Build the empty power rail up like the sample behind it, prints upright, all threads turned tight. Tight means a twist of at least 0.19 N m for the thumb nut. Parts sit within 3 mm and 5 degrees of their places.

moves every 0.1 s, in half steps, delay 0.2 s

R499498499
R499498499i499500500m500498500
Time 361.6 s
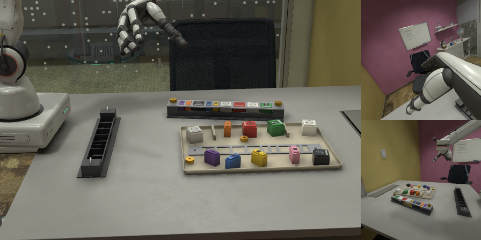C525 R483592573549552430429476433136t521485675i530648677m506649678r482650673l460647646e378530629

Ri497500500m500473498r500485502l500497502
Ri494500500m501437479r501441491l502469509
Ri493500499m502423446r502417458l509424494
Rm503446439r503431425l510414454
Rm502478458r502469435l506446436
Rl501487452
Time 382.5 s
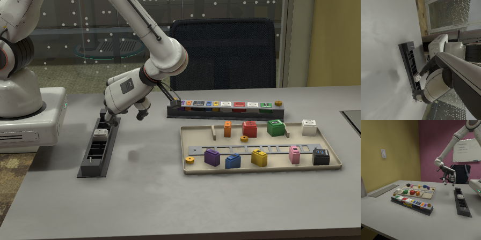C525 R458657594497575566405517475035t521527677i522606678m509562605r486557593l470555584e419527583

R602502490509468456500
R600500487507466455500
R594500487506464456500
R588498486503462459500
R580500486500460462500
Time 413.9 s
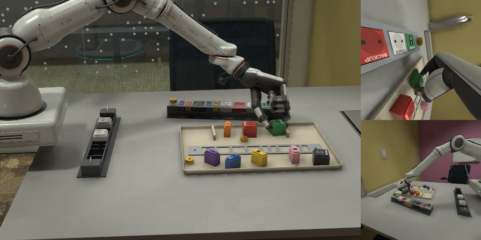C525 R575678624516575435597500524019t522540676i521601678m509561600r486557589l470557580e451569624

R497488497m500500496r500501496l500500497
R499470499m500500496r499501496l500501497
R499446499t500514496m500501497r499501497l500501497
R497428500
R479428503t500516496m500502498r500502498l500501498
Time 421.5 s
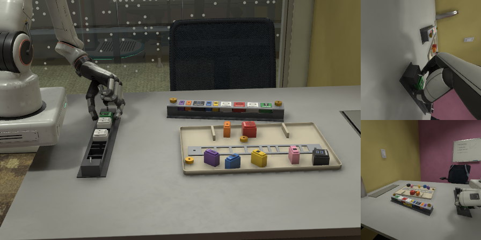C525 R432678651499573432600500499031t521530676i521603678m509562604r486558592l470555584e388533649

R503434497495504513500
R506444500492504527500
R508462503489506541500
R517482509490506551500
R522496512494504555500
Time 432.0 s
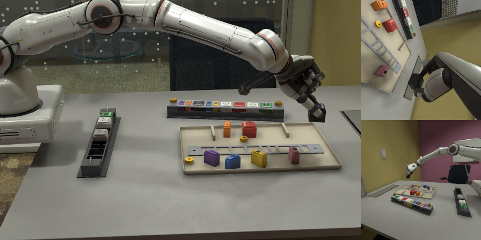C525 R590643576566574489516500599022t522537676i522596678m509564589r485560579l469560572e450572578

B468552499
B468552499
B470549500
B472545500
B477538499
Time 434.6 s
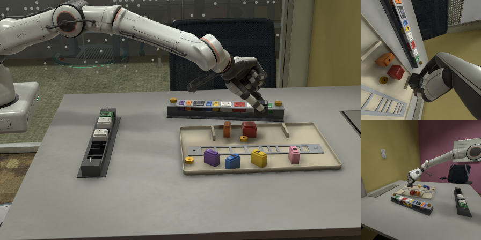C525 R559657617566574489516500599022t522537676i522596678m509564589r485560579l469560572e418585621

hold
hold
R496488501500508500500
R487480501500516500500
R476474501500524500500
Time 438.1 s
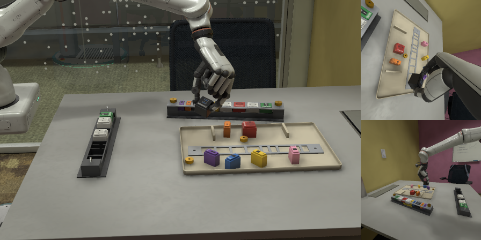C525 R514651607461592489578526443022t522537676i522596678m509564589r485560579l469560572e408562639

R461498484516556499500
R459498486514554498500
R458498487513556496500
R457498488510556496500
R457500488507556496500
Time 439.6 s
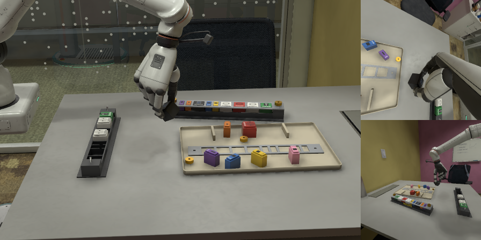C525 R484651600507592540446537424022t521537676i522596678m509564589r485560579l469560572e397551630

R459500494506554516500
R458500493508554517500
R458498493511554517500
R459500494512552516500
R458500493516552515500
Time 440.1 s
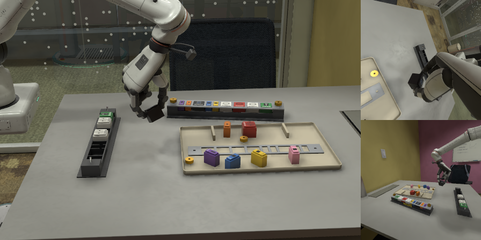C525 R473651598515592537411529464022t521537676i522596678m509564589r485560579l469560572e397553625

R456500491518552513500
R456500491519552512500
R454500491521552511500
R451500491521552508500
R451500491521552505500
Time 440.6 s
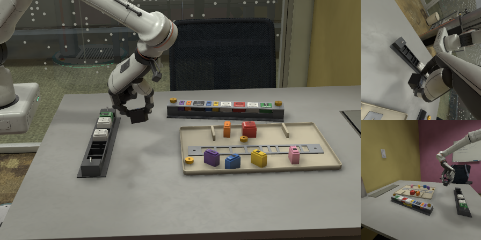C525 R462651595524588540403518516022t521537676i522596678m509564589r485560579l469560572e394553617

R448498491521552502500
R447500492520552501500
R444500492518552499500
R444500492517552498500
R441502492514554495500
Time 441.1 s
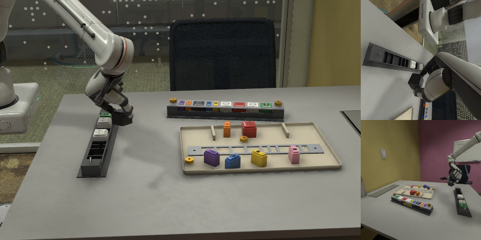C525 R450651593542582540424508564022t521537676i522596678m509564589r485560579l469560572e382547610

R439508493513554493500
R438516495510554493500
R442524496506554495500
R450538500503554497500
R463548501501550499500
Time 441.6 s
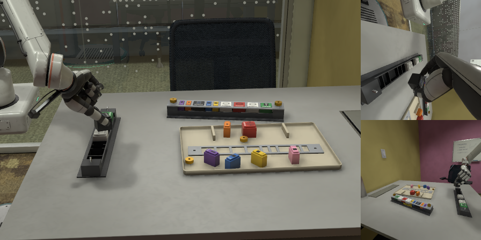C525 R435654590563575521466501594022t521537676i522596678m509564589r485560579l469560572e364538611

R477554502501538499500
R489552502500522500500
R497546503499510501500
R500534503
R499518501
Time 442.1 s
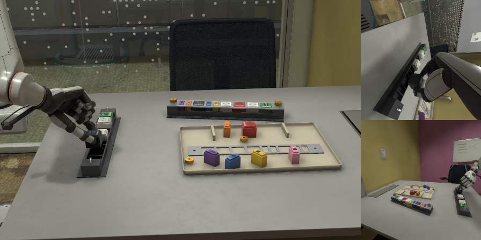C525 R428668589568574499502499600022t521537676i522596678m509564589r485560579l469560572e357535612

hold
hold
hold
hold
hold
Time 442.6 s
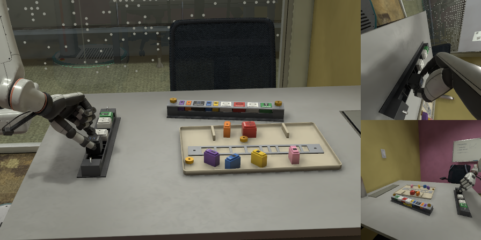C525 R428671589567574499502500600022t521537676i522596678m509564589r485560579l469560572e358537609

R501500501
R503500500
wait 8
R501502501
R504504502501498501500
R504508502
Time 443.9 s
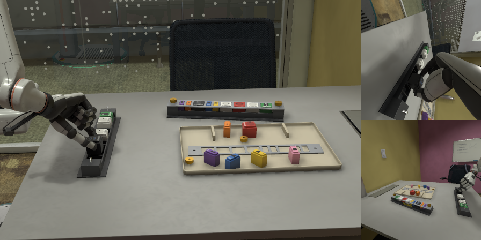C525 R429671589567574499502500600022t521537676i522596678m509564589r485560579l469560572e359537609

R503510500
R500508500
hold
R499498501
hold
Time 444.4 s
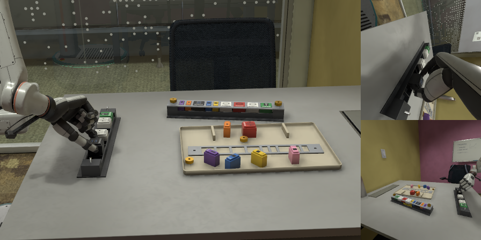C525 R430674589567574500501499600022t521537676i522596678m509564589r485560579l469560572e360538607

hold
R500508500
R500516500
R499518501
R499514501t500512498i501488498
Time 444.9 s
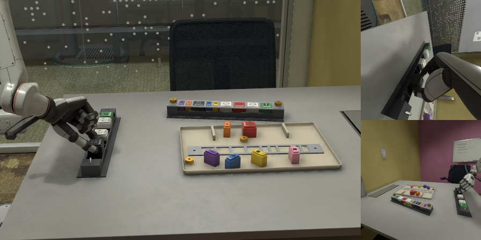C525 R429675589567574500501499600022t521537676i522596678m509564589r485560579l469560572e360539607

R499508501t500504499i500496499
Rt500499500i500501500
Rt500499500
Rt500498500i500502500
Rt500498500i500502500
Rt500497500i500503500
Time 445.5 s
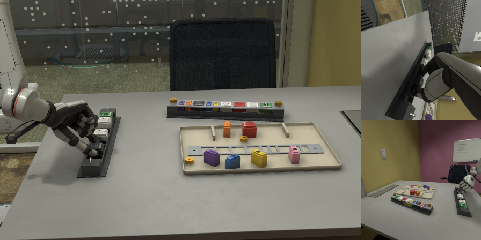C525 R429678589567574500501499600025t521535676i522598678m509564589r485560579l469560572e362540605

Rm500499503r500499502l500499502
Rt500497500i500502500m500498509r500499505l501497504
Rm500497511r500499505l501497508
Ri500501500m500499510r500498509l501499505
Rm499500507l500500503
Rm499501505r500499507l501500502
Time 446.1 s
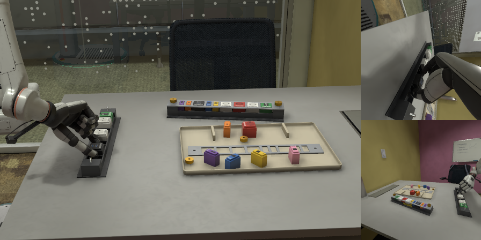C525 R429678589567574500501499600030t521531676i521602678m509562597r485559584l469557577e362540605

Rr500500503l501500502
Rr500500503l501500502
R499496501m500500501l500500502
R499480501l500500502
R501462501499498499500t501496500i500503500l500499502
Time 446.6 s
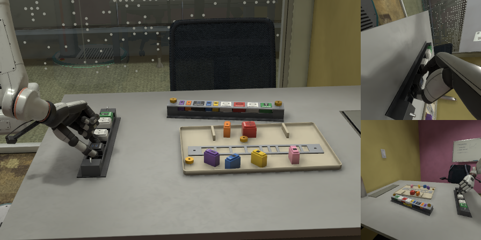C525 R429678589567574500501499600031t521531676i522603678m508562605r486557593l469557582e362540605

R506444497494492497500l501499501
R513436493489484497500l501499501
R522450488479472492500
R532466484472462488500
R537480482471458486500
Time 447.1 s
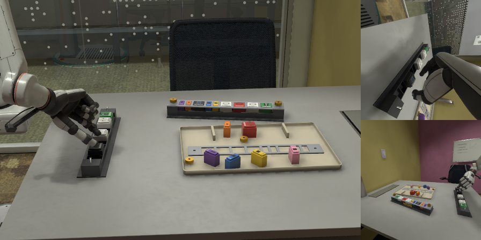C525 R431666588568573501495504600036t522527676i522606678m509562605r486557594l470555584e358536612

R539490483471456486500
R540498485469454485500
R542500486471456486500
R543500487471456486500
R544500489471454486500
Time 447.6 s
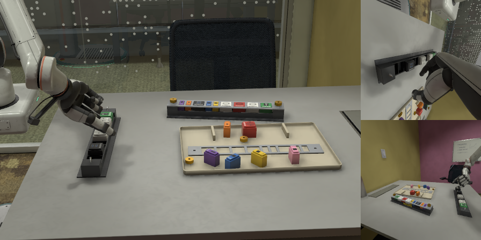C525 R441661584575565511459534585036t522527676i522606678m509562605r486557594l470555584e362536614

R547500492472454485500
R547498492474456486500
R548498493472454485500
R548498496475454485500
R551498499475454485500
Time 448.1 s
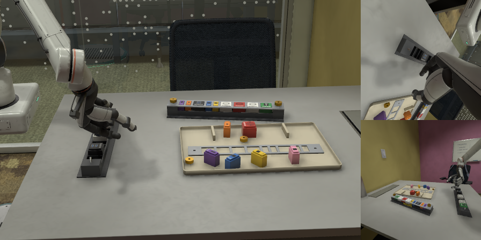C525 R454661582575560528435559548036t522527676i522606678m509562605r486557594l470555584e370539613

R551498499474454486500
R551498502474452486500
R551498505476452486500
R552498506476452486500
R555496506476452486500
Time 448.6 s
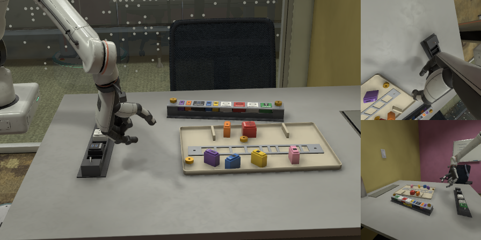C525 R467661582565559547433574500036t522527676i522606678m509562605r486557594l470555584e378543613

R552496509478454488500
R553496510478452488500
R553496513475450488500
R552496515476452489500
R555494518476452489500
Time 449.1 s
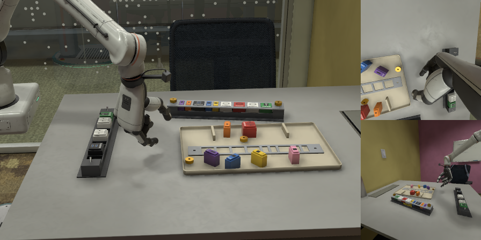C525 R481661584546565561452576456036t522527676i522606678m509562605r486557594l470555584e386548614

R555496518478452488500
R554494520478452488500
R554494520478452491500
R554494523475450491500
R553496525475450491500
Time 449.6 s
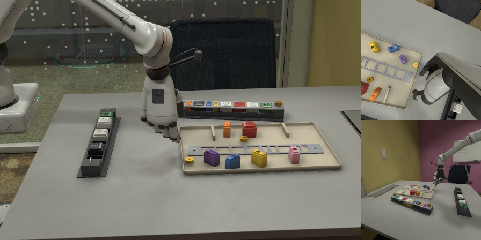C525 R495661589522575563489566425036t522527676i522606678m509562605r486557594l470555584e394553618

R554494526475450491500
R556496528476452492500
R555496530476452492500
R555496530476452492500
R554494532475452491500
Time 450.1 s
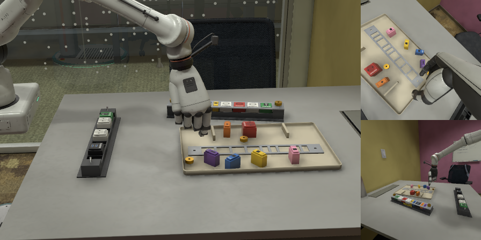C525 R510661594499587549532547417036t522527676i522606678m509562605r486557594l470555584e402558623

R554496535473452492500
R555498539475454493500
R555498539475454493500
R557498540472452493500
R556496543471452492500
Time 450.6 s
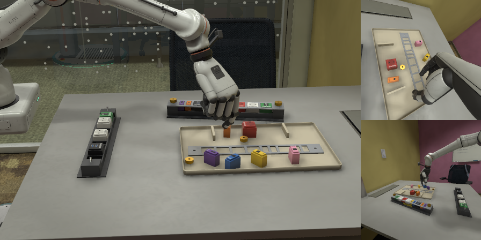C525 R525661602486596523570526433036t522527676i522606678m509562605r486557594l470555584e409565629

R555498545471454492500
R553502546472456493500
R553506552471456492500
R549512550472458493500
R542522545475462493500
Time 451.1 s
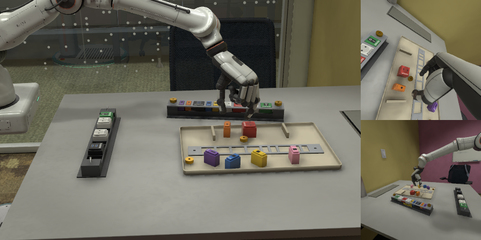C525 R541661612487599489594508467036t522527676i522606678m509562605r486557594l470555584e415573637

R535530535478470493500
R520534522487482495500
R505532509
R500520500500500497500
hold
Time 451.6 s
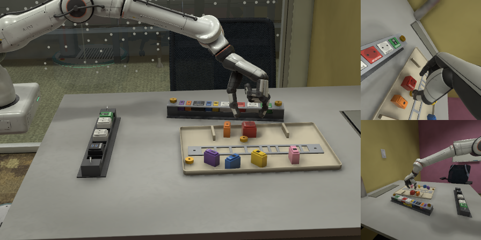C525 R552667621498594465600501497036t522527676i522606678m509562605r486557594l470555584e419580643

R497498500
hold
hold
R496508498501498499500
R494520497503498500500
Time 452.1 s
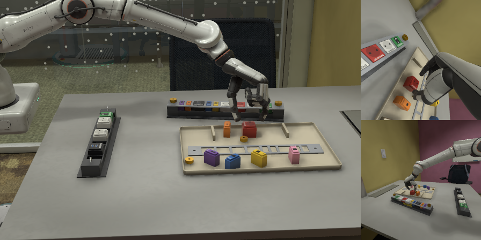C525 R552670621499594465600500497036t522527676i522606678m509562605r486557594l470555584e420581643

R494526497
R497524497
R499518499
R497514500
hold
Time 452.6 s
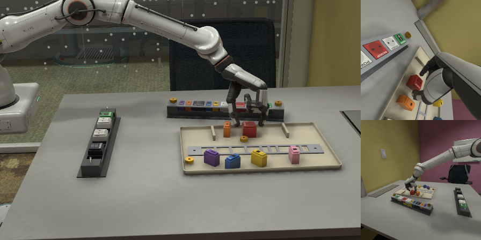C525 R552675621499594466600500498036t522527676i522606678m509562605r486557594l470555584e420582643

hold
hold
R499498499t500503501i500498500
Rt500505501i500495500
hold
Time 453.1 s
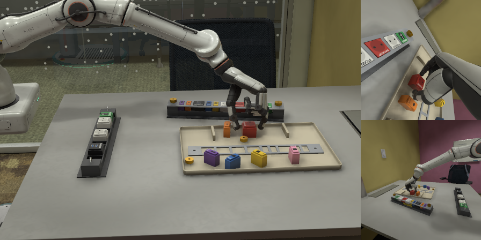C525 R552677621499594466600500498036t522527676i522606678m509562605r486557594l470555584e420583643

Rt500505500i500495500
Rt499505500i499495500
Rt499505500i499495500
Rt500505500i500495500
Rt500501500i500494500
